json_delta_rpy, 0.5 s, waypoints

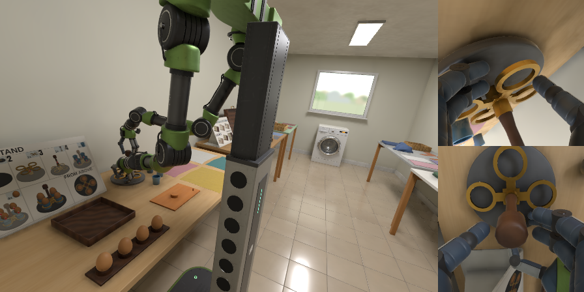R 599 -16 984, 0 0 -100, -99 -12 0, 44, tips 0 -31 145, 12 30 146, -12 30 147. L 572 51 871, 59 -25 -77, 78 42 47, 45, tips 0 32 146, 12 -31 147, -12 -30 147. Base. Camera -336 763 1381, 42 -87 -26, -88 -46 11

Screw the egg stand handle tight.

{"right": {"position": {"x": 1.2, "y": -0.4, "z": 0.3}, "rotation": {"roll": -0.1, "pitch": 0.1, "yaw": 2.9}, "grip": 0.28, "thumb": {"thumb_x": 0.0, "thumb_y": 4.0, "thumb_z": 0.0}, "index": {"index_x": 0.0, "index_y": -4.0, "index_z": 0.0}, "middle": {"middle_x": 0.0, "middle_y": -4.5, "middle_z": 0.0}}, "left": {"position": {"x": -1.5, "y": 1.1, "z": -7.6}, "rotation": {"roll": 0.3, "pitch": 0.0, "yaw": 0.0}, "grip": 0.45, "thumb": {"thumb_x": 0.0, "thumb_y": 0.3, "thumb_z": 0.0}, "index": {"index_x": 0.0, "index_y": -20.1, "index_z": 2.0}, "middle": {"middle_x": 0.0, "middle_y": 0.3, "middle_z": -0.1}}, "base": {"forward": -0.1, "left": 0.0, "turn_left": 0.0}}
